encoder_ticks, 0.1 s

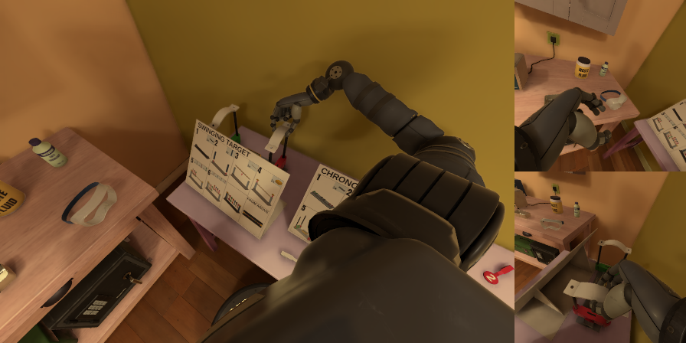R joints -11 64 19 96 102 -71 -15, 436 -425 244, -14 44 -89, 95 32 0, 19, tips 15 23 124, 15 69 125, 6 45 63, -10 43 56, -22 42 51. L joints 19 105 -57 121 48 13 97, 428 331 277, 20 -79 -58, -97 -25 1, 38, tips 15 -20 124, 24 -73 126, 6 -73 125, -10 -40 66, -21 -39 59. Torso joints 769. Base. Head -40 54. Camera 106 -47 709, 44 -37 -81, -64 -76 0
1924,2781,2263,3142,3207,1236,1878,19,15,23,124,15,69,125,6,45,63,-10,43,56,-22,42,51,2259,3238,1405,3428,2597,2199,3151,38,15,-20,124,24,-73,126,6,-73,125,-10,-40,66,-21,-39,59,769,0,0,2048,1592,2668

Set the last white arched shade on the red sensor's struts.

1916,2778,2264,3146,3198,1242,1882,3,17,37,121,17,56,122,6,45,63,-11,42,56,-21,41,51,2259,3238,1404,3428,2597,2199,3150,38,14,-20,124,24,-73,126,6,-73,125,-10,-40,66,-21,-39,59,769,0,0,2048,1592,2668
